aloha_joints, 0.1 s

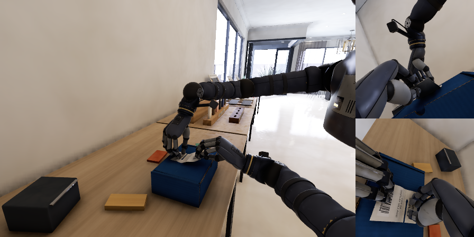R joints 79 6 -81 64 80 -63 -6, 607 81 943, -6 -12 -99, 47 87 -13, 10, tips 15 33 124, 21 58 125, 4 59 125, -12 61 122, -28 63 109. L joints 35 44 -79 119 -63 -67 102, 531 100 960, 89 -14 -43, -42 6 -90, 0, tips 15 -42 123, 21 -53 125, 4 -53 124, -12 -52 120, -28 -51 110. Torso joints 701. Base. Camera 456 640 1228, 27 -93 -26, -96 -28 0
[0.612, 0.762, -1.384, 2.071, -1.101, -1.177, 1.783, 0.00, 0.015, -0.042, 0.123, 0.021, -0.053, 0.125, 0.004, -0.053, 0.124, -0.012, -0.052, 0.120, -0.028, -0.051, 0.110, 1.380, 0.111, -1.412, 1.113, 1.388, -1.095, -0.103, 0.11, 0.015, 0.033, 0.124, 0.021, 0.058, 0.125, 0.004, 0.059, 0.125, -0.012, 0.061, 0.122, -0.028, 0.063, 0.109, 0.701, 0.000, 0.000, 0.000]

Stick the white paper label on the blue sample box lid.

[0.631, 0.773, -1.365, 2.115, -0.969, -1.165, 1.707, 0.00, 0.015, -0.041, 0.123, 0.021, -0.054, 0.125, 0.004, -0.054, 0.124, -0.012, -0.053, 0.120, -0.028, -0.052, 0.110, 1.375, 0.109, -1.416, 1.104, 1.388, -1.096, -0.108, 0.14, 0.015, 0.034, 0.124, 0.021, 0.061, 0.126, 0.004, 0.061, 0.126, -0.012, 0.061, 0.122, -0.028, 0.063, 0.109, 0.701, 0.000, 0.000, 0.000]
